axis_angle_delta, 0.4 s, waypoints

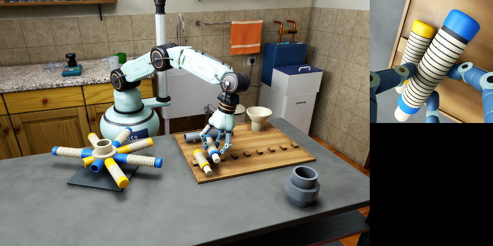R 601 221 74, -5 -26 -97, 19 95 -26, 40, tips 0 -29 146, 23 15 146, -22 15 145. Base. Camera 1371 -152 594, -85 29 -44, 33 94 -2

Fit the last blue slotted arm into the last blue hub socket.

position: 0.2 -9.9 5.8; rotation: -0.02 0.02 -1.00 40.9; gripper: 2.5; thumb: 0.0 1.4 -0.5; index: -1.4 -1.0 -0.7; middle: 1.3 -1.0 -0.5
base: 0.0 0.0 0.0
